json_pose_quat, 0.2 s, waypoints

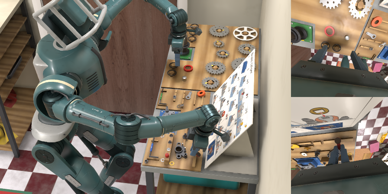R 532 -193 49, -25 4 -97, 9 -99 -6, 9. L 418 291 111, 0 0 -100, -1 -100 0, 75. Base. Camera 630 -1411 1428, -16 73 -67, 98 17 -5
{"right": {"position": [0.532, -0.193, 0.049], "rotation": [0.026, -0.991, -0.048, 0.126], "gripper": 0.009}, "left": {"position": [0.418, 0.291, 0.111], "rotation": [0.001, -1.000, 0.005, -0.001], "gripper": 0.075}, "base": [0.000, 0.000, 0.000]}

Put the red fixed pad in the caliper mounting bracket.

{"right": {"position": [0.517, -0.175, 0.079], "rotation": [0.021, -0.994, -0.044, 0.100], "gripper": 0.000}}
